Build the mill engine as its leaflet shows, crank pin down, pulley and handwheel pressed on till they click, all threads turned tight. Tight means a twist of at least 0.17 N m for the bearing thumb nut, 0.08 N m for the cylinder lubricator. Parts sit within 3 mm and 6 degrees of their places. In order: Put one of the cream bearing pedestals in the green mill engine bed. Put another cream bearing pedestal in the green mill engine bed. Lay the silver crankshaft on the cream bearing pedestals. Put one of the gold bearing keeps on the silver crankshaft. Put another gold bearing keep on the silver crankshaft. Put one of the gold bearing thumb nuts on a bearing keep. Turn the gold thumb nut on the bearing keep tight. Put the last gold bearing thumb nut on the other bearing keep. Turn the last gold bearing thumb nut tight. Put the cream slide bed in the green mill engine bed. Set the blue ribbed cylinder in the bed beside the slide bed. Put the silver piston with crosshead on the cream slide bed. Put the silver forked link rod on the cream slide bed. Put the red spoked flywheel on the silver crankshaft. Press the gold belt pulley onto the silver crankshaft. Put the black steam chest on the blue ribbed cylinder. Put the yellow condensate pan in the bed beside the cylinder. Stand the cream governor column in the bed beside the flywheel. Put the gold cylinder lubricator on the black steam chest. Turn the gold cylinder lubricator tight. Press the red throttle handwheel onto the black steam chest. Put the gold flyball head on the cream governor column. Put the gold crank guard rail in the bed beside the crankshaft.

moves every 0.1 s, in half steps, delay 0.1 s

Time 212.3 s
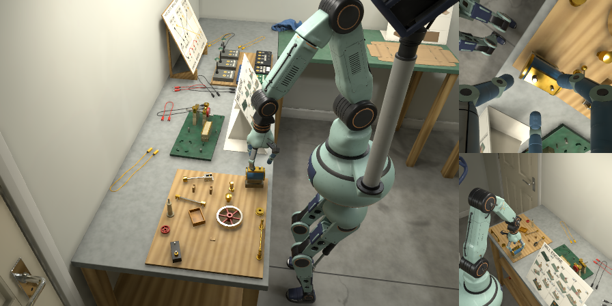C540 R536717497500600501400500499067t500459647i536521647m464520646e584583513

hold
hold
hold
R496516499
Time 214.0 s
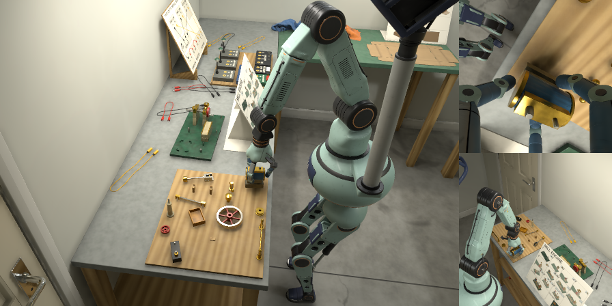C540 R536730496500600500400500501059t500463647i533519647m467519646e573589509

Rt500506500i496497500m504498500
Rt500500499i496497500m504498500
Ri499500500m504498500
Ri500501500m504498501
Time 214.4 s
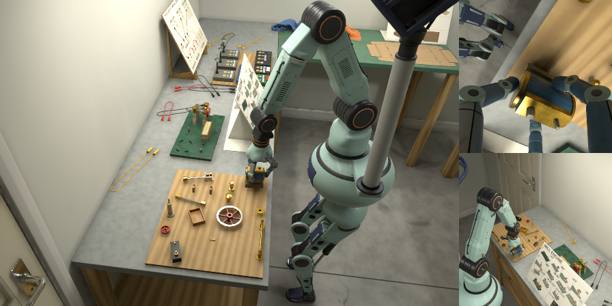C540 R536730496500600500400500501052t500466647i530516647m472516646e573589509

Rm504498500
Rt500502500i496498499m502498499
Rt500508498i488493496m509494496
Rt500514496i481489493m516491493
Rt500515495i480489492m519490492
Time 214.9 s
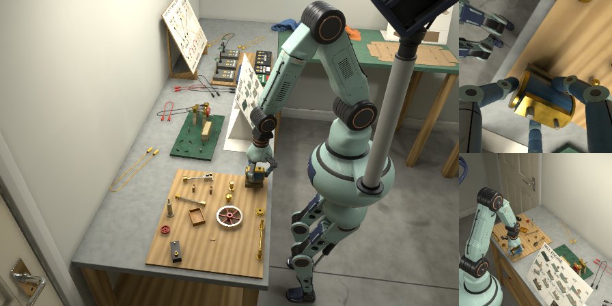C540 R536730496500600500400500501045t500468646i527514646m475513646e573590509

Ri481491493m519491492
Rt500509497
Rm519493492
Ri481493492
Ri481494492
hold
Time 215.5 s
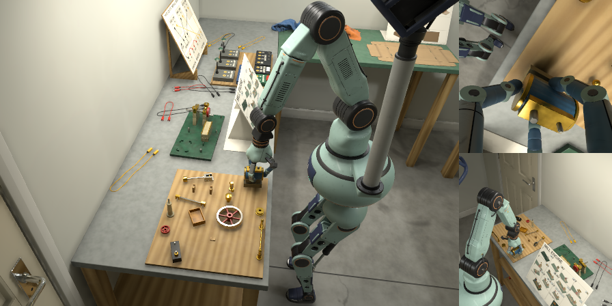C540 R536730496500600500400500501041t500472645i526513646m476512646e572590509

R500494500
Ri481494492m520494491
hold
hold
R495482505500504500500
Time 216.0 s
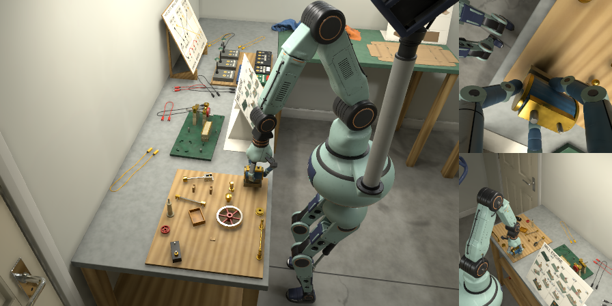C540 R536730496500600500400500501041t500472645i526514646m476512646e573589509

R487466514500512500500t500507498i480495492m520495492
R475464529500528500500
R462466545500544500500m520495491
R452472552500560500500i479495492
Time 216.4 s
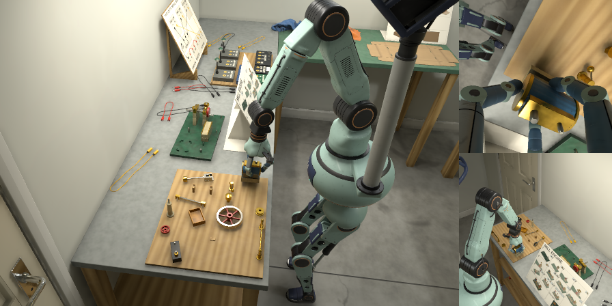C540 R533725499500600500401500511041t500472645i526514646m476513646e576588512

R449476557500570500500m521494491
R449482557500572500500t500506498
R448484555502568499500m521495492
R453490550502558499500
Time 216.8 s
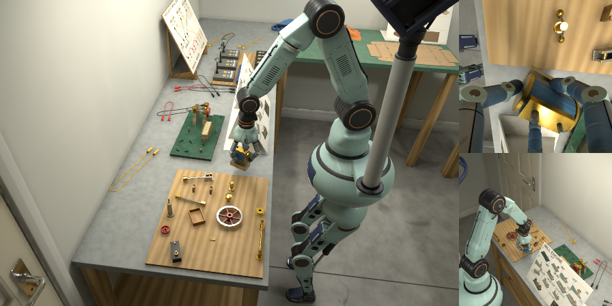C540 R520720512501600499422501563041t500473645i526515646m476513646e573589518

R458494546502550501500m521495491
R467498538501536502500
R475502529501524502500t500505498i479495491
R486502516
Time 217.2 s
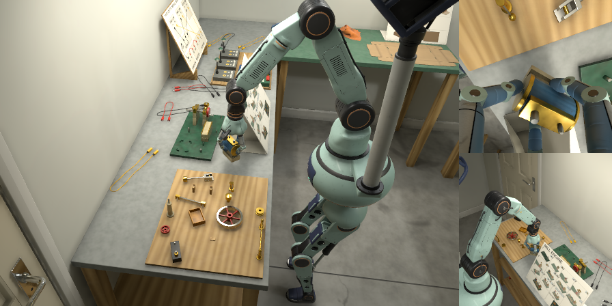C540 R512719521501600499445501584041t500473645i526515646m476513646e569591521

hold
Rm521495491
hold
Rt500504499i478495491m522496491
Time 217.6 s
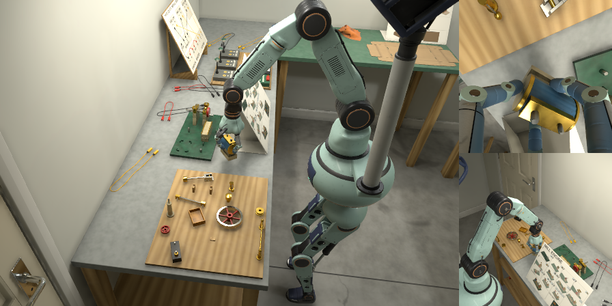C540 R511720523500600499450501586041t500473645i526515646m476513646e568592522

hold
R500498500i479495492m521496491
hold
R500498500
